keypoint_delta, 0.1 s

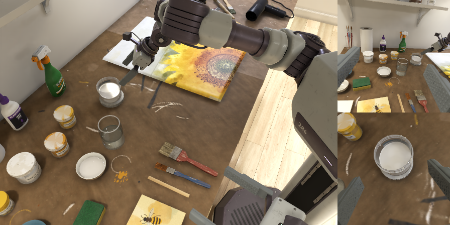R -172 686 764, -66 75 0, 1 1 100, 104. L 81 465 191, -77 7 63, 64 14 76, 104. Camera 832, 0 77 63, 100 1 0

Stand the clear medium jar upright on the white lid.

done
